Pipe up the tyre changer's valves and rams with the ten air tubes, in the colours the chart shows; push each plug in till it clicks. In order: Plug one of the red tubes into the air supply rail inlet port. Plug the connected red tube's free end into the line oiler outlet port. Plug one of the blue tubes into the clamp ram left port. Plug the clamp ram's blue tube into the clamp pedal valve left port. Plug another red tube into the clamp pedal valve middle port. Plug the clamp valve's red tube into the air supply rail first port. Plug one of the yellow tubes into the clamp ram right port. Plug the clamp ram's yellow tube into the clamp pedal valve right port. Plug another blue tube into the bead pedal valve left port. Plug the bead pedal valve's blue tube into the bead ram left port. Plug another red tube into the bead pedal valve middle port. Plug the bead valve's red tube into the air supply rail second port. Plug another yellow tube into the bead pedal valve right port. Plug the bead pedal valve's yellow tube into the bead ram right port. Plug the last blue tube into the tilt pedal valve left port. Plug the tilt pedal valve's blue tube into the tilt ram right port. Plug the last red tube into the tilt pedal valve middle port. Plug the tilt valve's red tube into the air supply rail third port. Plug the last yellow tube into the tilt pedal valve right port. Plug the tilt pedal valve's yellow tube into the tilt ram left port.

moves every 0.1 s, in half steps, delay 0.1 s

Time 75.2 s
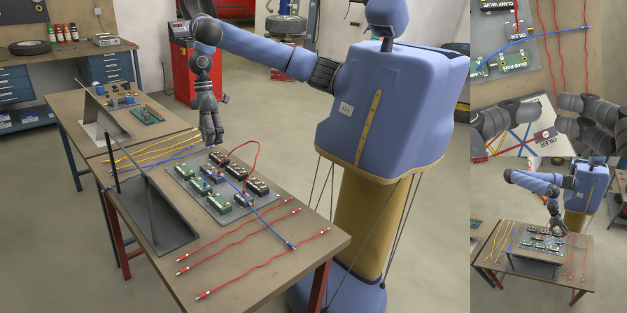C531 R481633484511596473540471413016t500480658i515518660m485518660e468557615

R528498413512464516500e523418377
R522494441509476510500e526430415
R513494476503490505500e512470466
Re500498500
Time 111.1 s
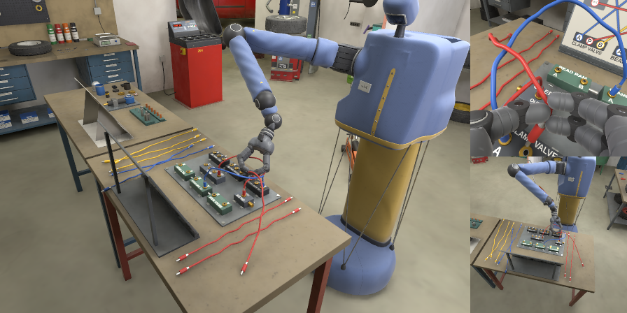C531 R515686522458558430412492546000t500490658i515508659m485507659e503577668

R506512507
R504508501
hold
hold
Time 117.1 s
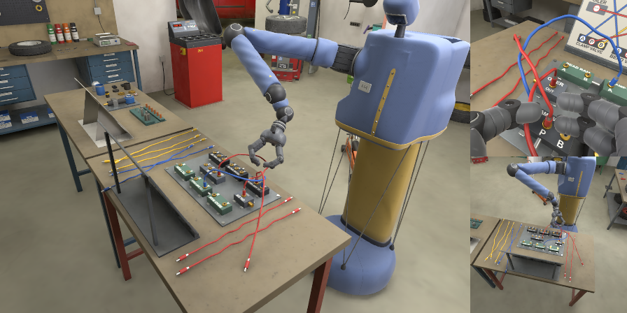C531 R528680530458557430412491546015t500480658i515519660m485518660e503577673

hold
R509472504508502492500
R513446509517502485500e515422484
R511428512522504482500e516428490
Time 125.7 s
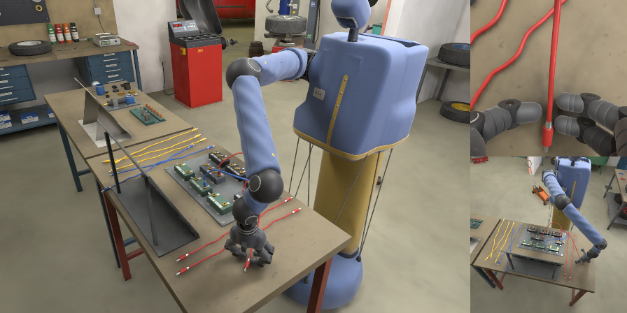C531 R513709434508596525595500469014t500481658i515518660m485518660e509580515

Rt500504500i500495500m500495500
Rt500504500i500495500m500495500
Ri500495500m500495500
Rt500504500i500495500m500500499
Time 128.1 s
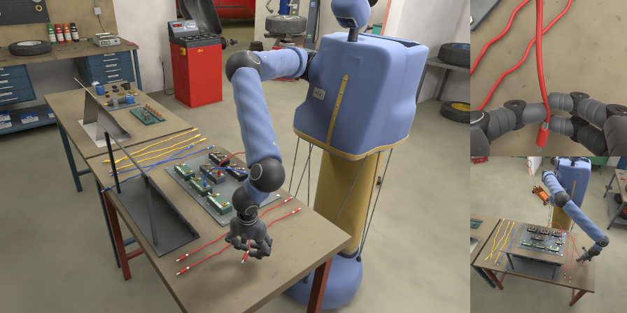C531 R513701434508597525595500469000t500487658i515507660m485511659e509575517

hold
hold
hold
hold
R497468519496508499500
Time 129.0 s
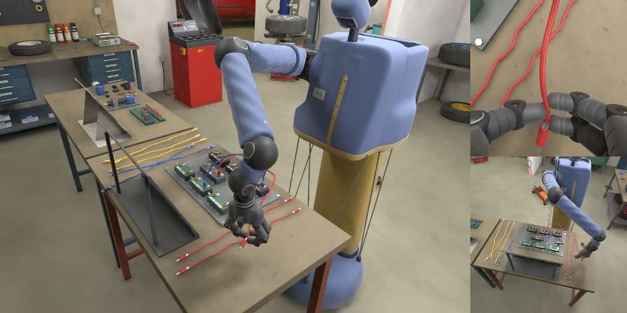C531 R511689440511598519591498459000t500487658i515507660m485511659e497563529

R487392563487532491500t500516490i500487492m500488494e408454620
R485396564487534491500t500518489i500485491m500487493e413466623
R483400566487534491500t500519487i500483489m500485491
R484410568489534488500i500483490
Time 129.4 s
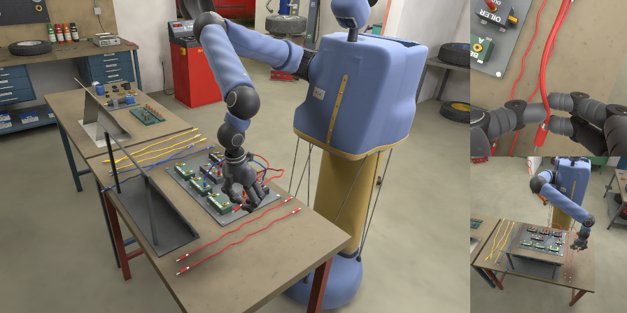C531 R508666453518598505579489439000t500488658i515507660m485510659e478549555

R484424570488536484500
R485436572487536483500m500485492
R482448575489538482500e434528638
R482460575491538480500e441536636
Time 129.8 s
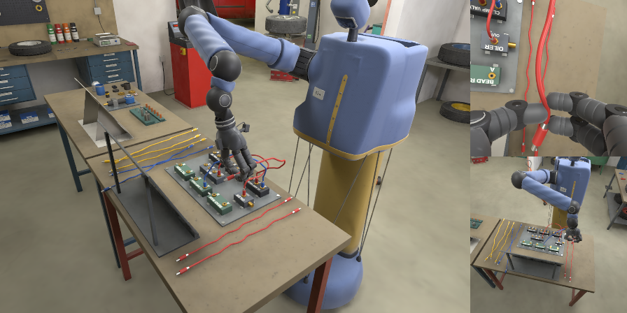C531 R504650468526596489559475423000t500488657i515506659m485510659e461550585

R482466577490538478500e447548641
R483474579490536478500e451560644
R483484581490536476500e459570648
R481490579491538473500t500518488e468574652
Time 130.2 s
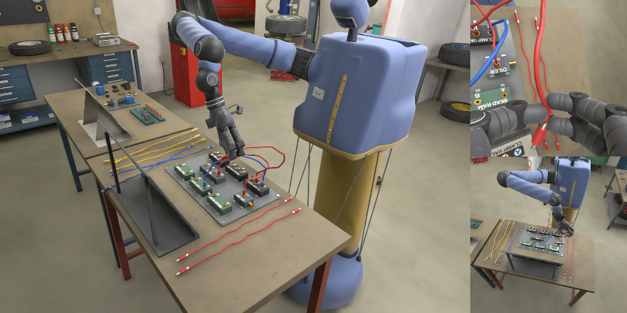C531 R500642484534590473530462412000t500488657i515506659m485510659e449558615

R481494581492538469500e480578651
R480498583492536467500e492580657
R480500583492534467500e502578658
R480502585493534465500
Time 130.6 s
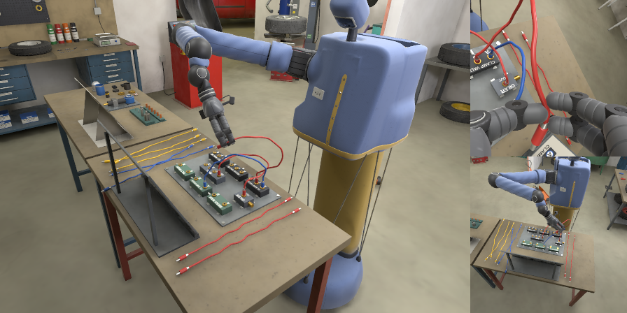C531 R496641499541581459500455411000t500488657i515506659m485510659e445573648

R480504585495532462500
R480508585494532460500
R479518588496530458500e549572648
R480532592495528454500e562566649
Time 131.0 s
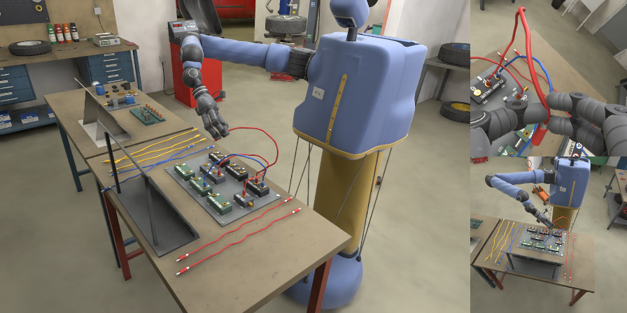C531 R491642520548565442461456419000t500489657i515506659m485510659e450590681

R479554588495526454500e565562638
R482578577496522460500e558554609
R487600557498516467500
R492614533499508480500t500517489i500485491m500486493
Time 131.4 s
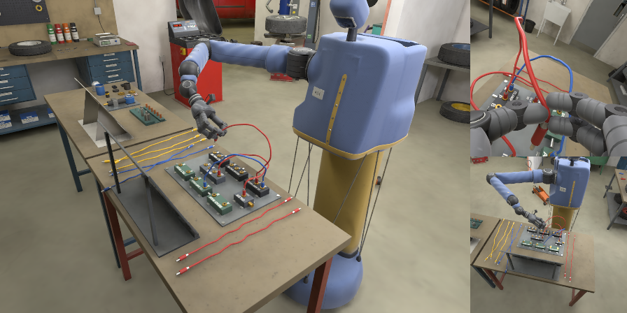C531 R486652538554547430434471431000t500489657i515506659m485510659e463602708

R498612515500504490500t500514492i500488493m500489495
R499598504t500511494i500490495m500492496
R502576501t500509495i500492496m500493497e493518489
R504558501t500511493i500490494m500491495
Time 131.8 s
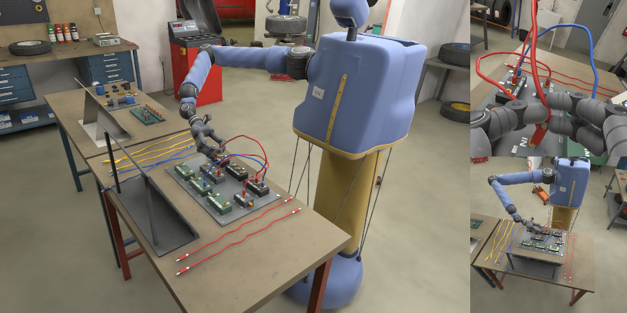C531 R484676543555541427428478434000t500488658i515506660m485510659e465610712

R502534500t500508495i500492496m500493497
R504514499
hold
hold
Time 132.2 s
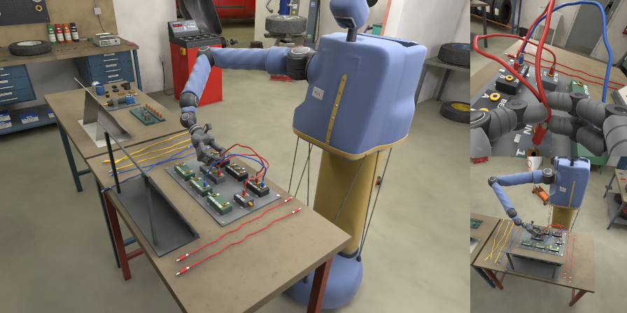C531 R485685543555541427428478434000t500488658i515506660m485510659e464612710

R502498500500500500500
hold
hold
hold
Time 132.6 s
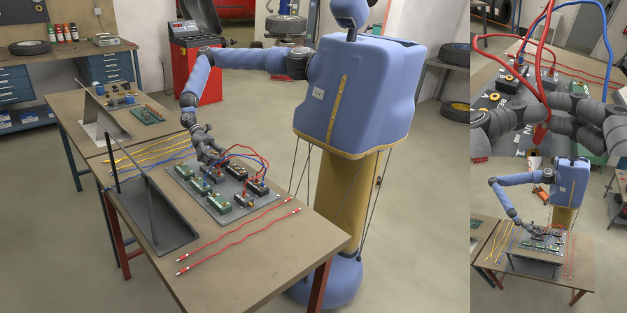C531 R485685543555541427428478434000t500488658i515506660m485510659e464612710

R504496501
R506496499
hold
hold
hold
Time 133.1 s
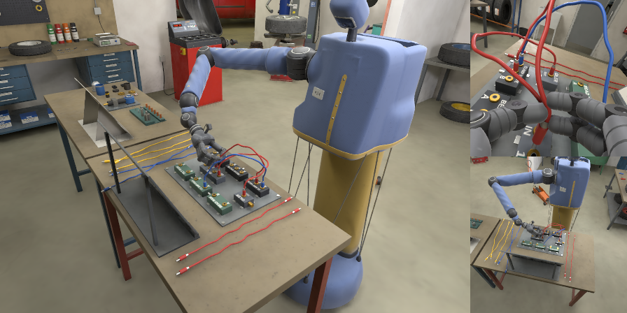C531 R485685543555541427428478434000t500488658i515506660m485510659e464612710

hold
hold
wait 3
R497502503
R491506504
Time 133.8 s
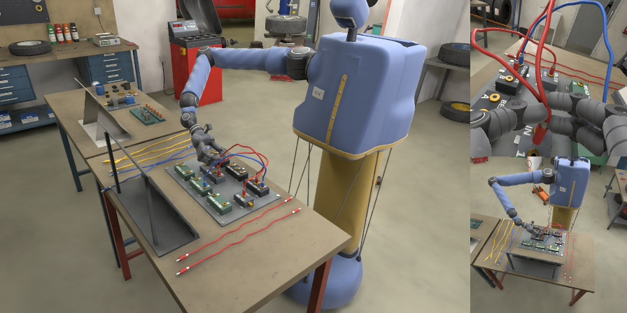C531 R485685543555541427428478434000t500488658i515506660m485510659e464612710

R492508502
R500508498
hold
hold
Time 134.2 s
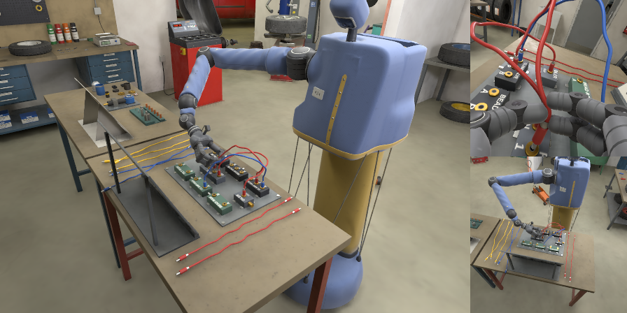C531 R483687543555541427428478434000t500488658i515506660m485510659e464613710

hold
hold
R504502499
R505506497
R505506497
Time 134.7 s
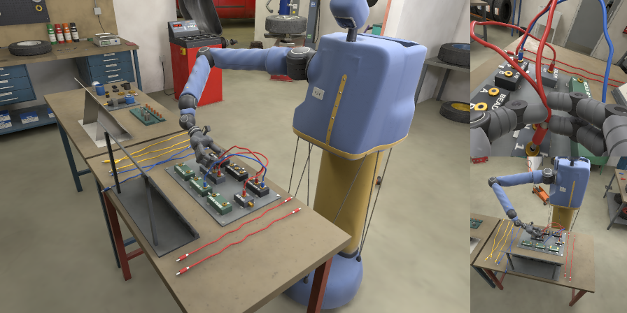C531 R483687543555541427428478434000t500488658i515506660m485510659e464613709

R503504497
R503504497
R504504499
R500502502
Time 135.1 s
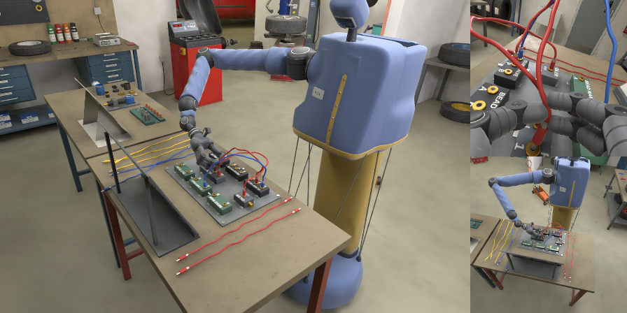C531 R484689543555541427428478434000t500488658i515506660m485510659e463614709

R500500506t500510494i500491495
R497498513t500512493i500490494m500491495
R495498520t500514492i500488493m500489494
R495498522t500515490i500487492m500487493
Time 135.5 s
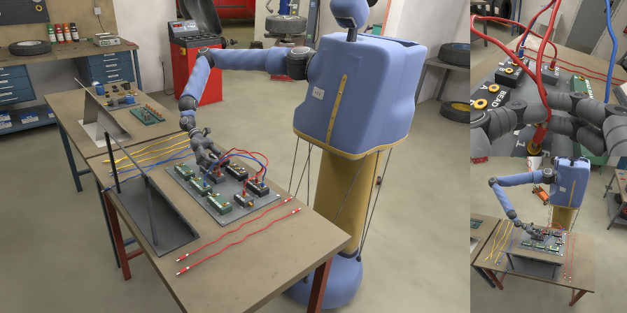C531 R483689543555541427428478434000t500488658i515506660m485510659e464614709

R497500519t500517489i500485491m500486492
R499502511t500519487i500484489m500484490
R501504504i500484490
R502504501t500518488
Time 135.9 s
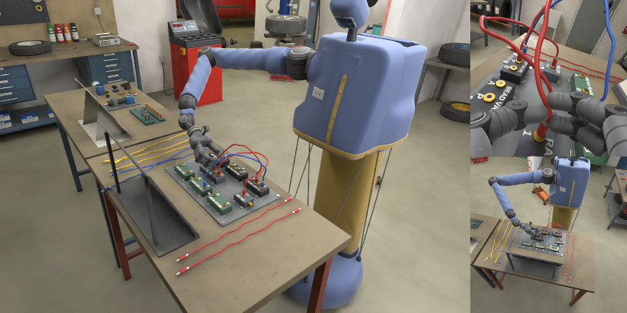C531 R482689547555541427428478434000t500489657i515506660m485511660e466613712

hold
hold
hold
hold
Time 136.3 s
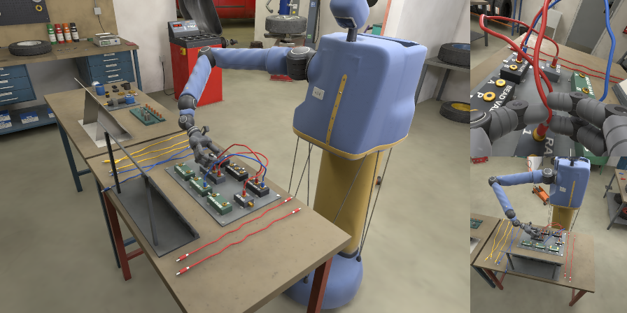C531 R482689547555541427428478434000t500489657i515506659m485511660e466613712

R504508501
R505514503
R505518503
R505520503
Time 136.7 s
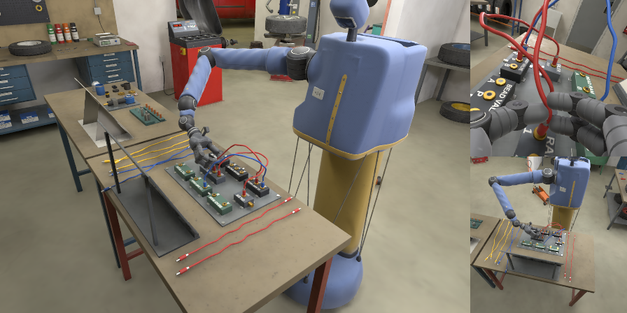C531 R482690547555540427428477434000t500489657i515506659m485511660e466614712

R505522503
R505520503
R503518503
hold
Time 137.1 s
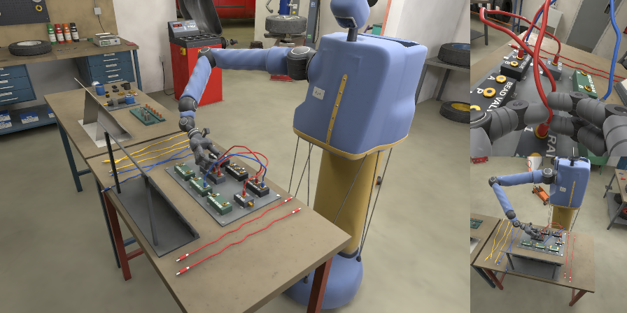C531 R482692547555541427429477434000t500490657i515506659m485511660e465614712

hold
R503512505t500515490i500486492m500485492
R503508505t500506495i500496496m500493496
R503506503t500495500i500508499m500503499
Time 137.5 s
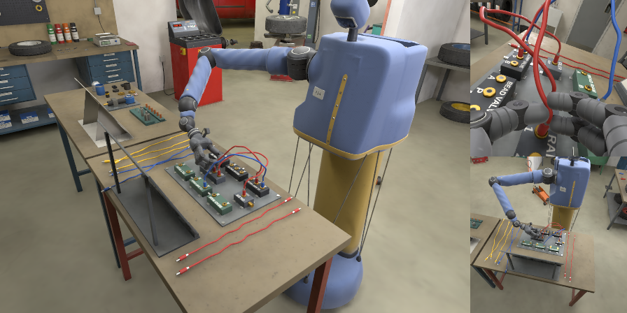C531 R482692547554541427429477434000t500490657i515506659m485512660e465614712

R503502505t500491502i500512501m500506501
R498496509t500489503i500513502m500507501e503494505
R495486514i500510502e504488509
R492478516t500498501i500505501
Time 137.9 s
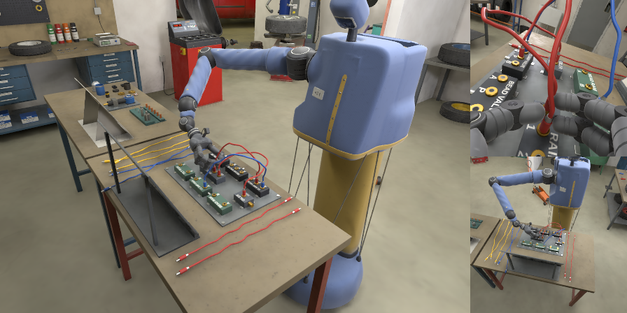C531 R482692548555541427428478434008t500484657i515514659m485516660e466614712

R492474518i500501500m500500499
R497462519i500498500
R502456516m500499500
R504468509
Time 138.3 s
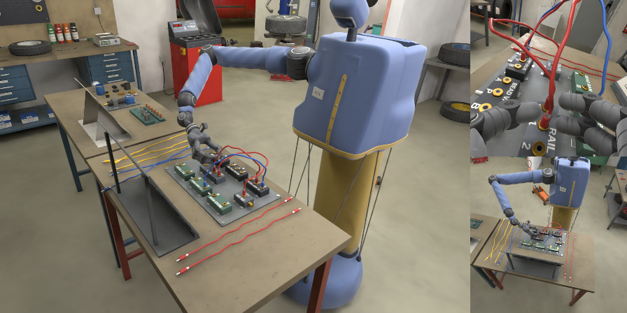C531 R479686552555541427428478434017t500480659i515520660m485519660e468611716

R505486503
R502496500
hold
hold
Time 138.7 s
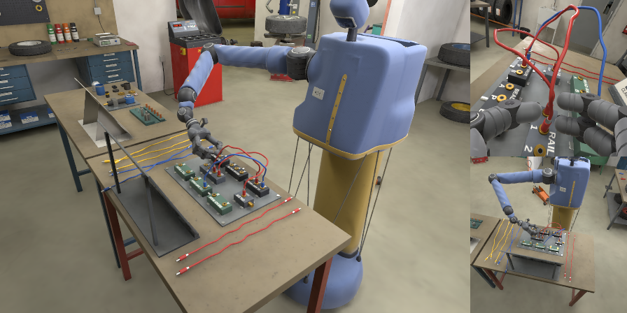C531 R480682554555541427428478434016t500480659i515519660m485518660e470610718

hold
R488464519506500507500
R471428542512498514500
R466400552515496519500
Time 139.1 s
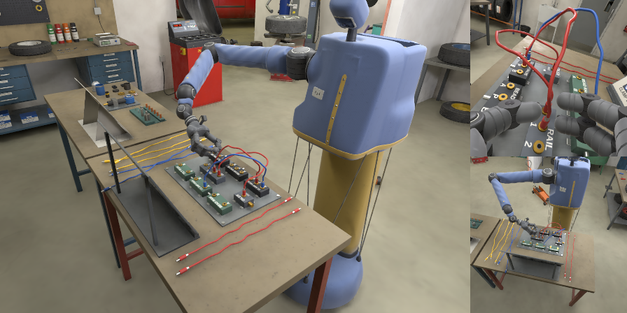C531 R477678557553544428429478433016t500480659i515519660m485518660e471608720

R470384547518494522500
R478372534516492523500e504458507
R478370520512490524500e493458489
R452384508510482533500
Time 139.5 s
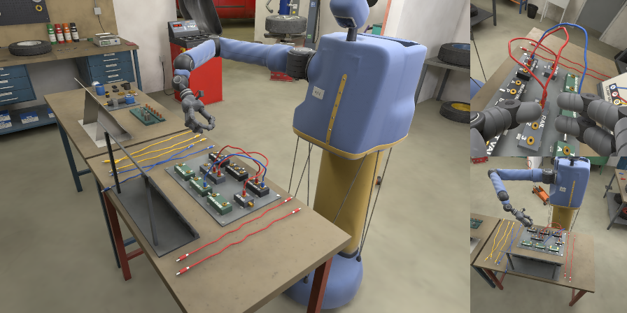C531 R470654565548559435435474428016t500480659i515519660m485518660e474600725

R422408501510476541500
R394442496513470542500
R379470495513468542500e441446403
R372492493514468540500e445448402
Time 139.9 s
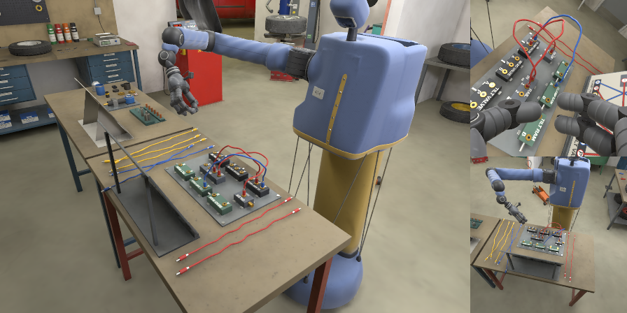C531 R451638566539576448459464416016t500480659i515519660m485518660e466591713

R375500494514468538500e453446404
R387504493515470535500e460448407
R398504495514472532500e471440417
R398506495514472530500e479422415
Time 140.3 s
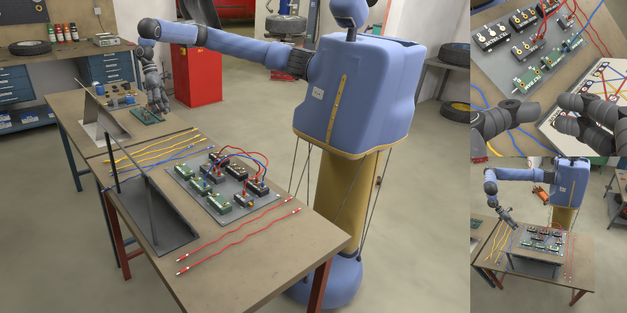C531 R424640566530588462488464407016t500480659i515519660m485518660e456580693

R386506496516468531500e484410403
R375508494518466533500e484414385
R370508493520464532500e485428374
R372518493520462530500e492430368
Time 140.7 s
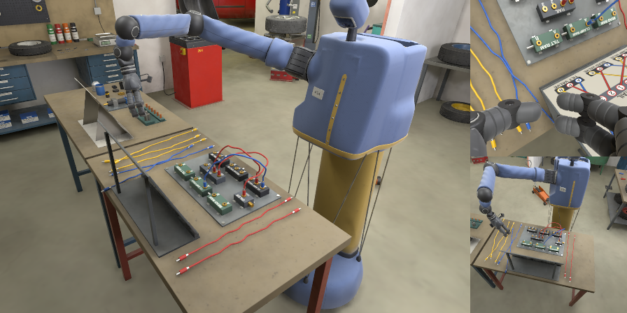C531 R398643565519596477518474405016t500480659i515519660m485518660e452563673

R381532495519464528500e494446370
R392548498519464526500
R409574498518466522500
R427598498515470517500
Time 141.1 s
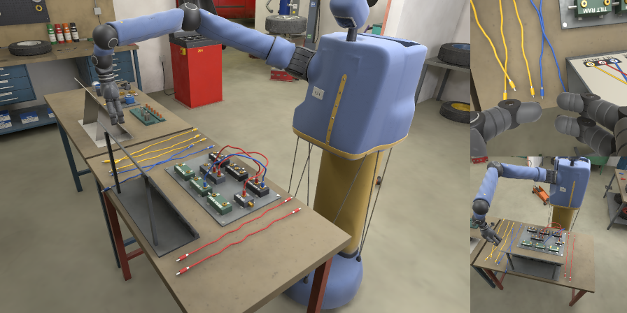C531 R373652565507600493546491412016t500480659i515519660m485518660e451552647

R454608499509478512500
R477600500506484509500
R492582502503490505500
R502556500501494504500
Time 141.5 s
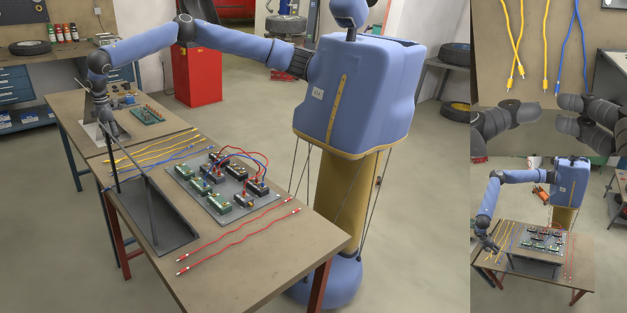C531 R364674565502600501560499420016t500480659i515519660m485518660e447562635

R504526499
R504504499499498502500
hold
hold
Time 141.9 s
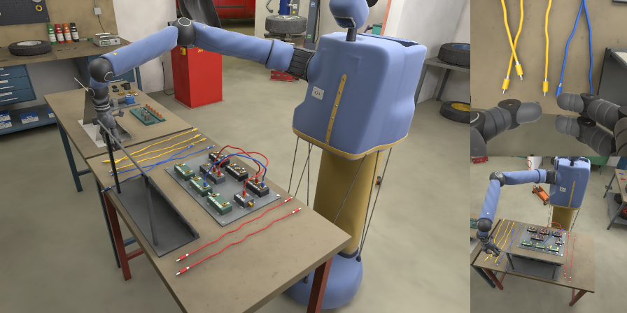C531 R364679565500600500561500421016t500480659i515519660m485518660e446566635

R508528508
R514562515500498500500
R517586520
R517590520500498500500
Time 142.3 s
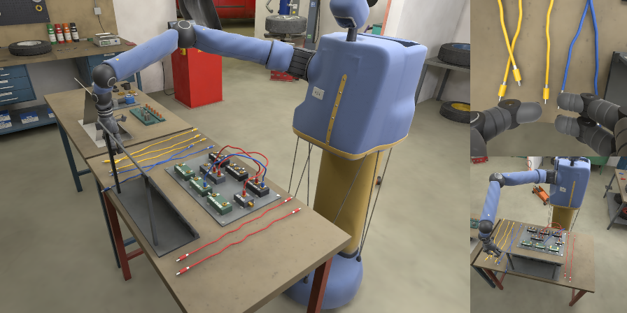C531 R365686566500600500562500422016t500480659i515519660m485518660e445569637

R516580516
R511562512499498502500
R508546508e493546504
R507536504e493544498
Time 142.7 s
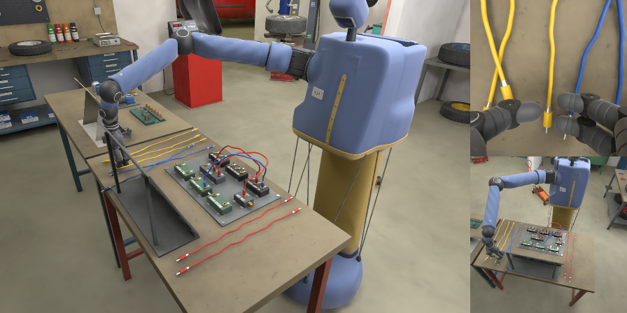C531 R368705570500600500563500423016t500480659i515519660m485518660e443578641

R504528501e494538491
R502520500500500500500e496528491
R504510499e498518490
Re500508490
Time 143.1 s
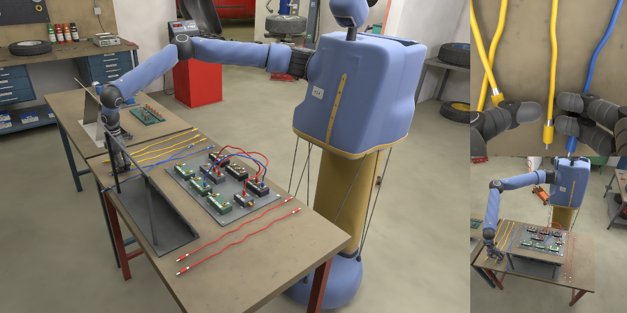C531 R368711570500600500563500423015t500480659i515519660m485518660e442585642

hold
hold
Ri500499500
Rt500500499
